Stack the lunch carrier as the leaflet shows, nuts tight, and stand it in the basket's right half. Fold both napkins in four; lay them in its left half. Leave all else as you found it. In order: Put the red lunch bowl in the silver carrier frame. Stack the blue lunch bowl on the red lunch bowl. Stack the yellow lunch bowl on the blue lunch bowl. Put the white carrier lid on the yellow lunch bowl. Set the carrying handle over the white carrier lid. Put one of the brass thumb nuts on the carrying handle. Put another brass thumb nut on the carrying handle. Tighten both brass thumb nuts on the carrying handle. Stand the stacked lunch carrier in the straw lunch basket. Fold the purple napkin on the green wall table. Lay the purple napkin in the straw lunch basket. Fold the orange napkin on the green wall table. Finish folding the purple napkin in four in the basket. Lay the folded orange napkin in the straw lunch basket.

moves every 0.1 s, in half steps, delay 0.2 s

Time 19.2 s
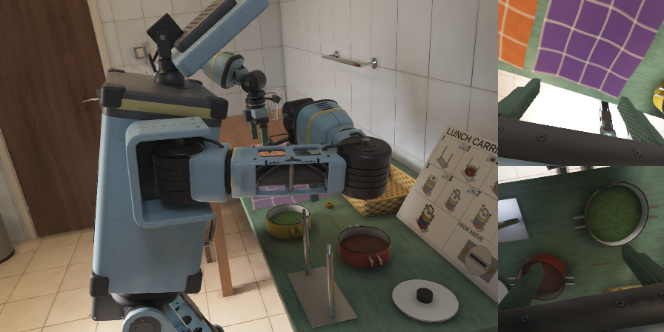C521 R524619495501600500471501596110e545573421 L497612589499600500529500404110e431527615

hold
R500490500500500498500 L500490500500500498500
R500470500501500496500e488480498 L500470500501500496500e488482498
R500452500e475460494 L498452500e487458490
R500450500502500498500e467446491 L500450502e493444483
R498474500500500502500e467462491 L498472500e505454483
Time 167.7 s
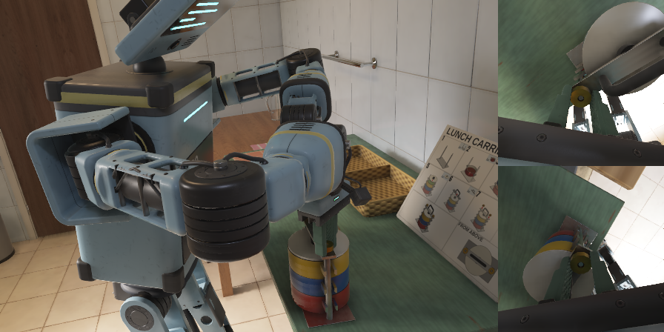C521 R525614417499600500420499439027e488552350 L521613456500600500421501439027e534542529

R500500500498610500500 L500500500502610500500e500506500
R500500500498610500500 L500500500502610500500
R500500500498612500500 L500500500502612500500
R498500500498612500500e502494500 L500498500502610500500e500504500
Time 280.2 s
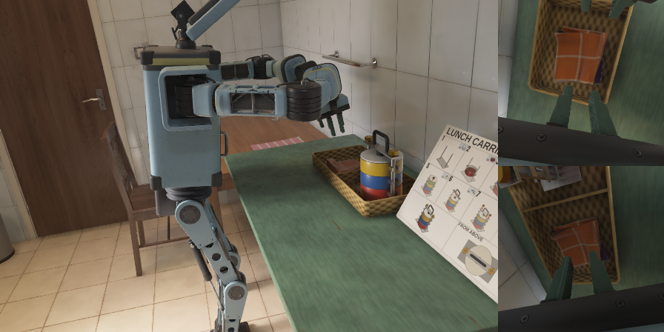C521 R568613598521597511405523481024e530561519 L562613625526595482404523481024e507560700

hold
hold
hold
hold
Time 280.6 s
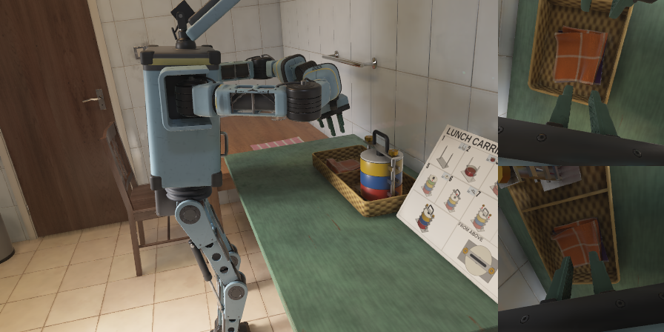C521 R568613598521597511405523481024e530561519 L562613625526595482404523481024e507560700

done
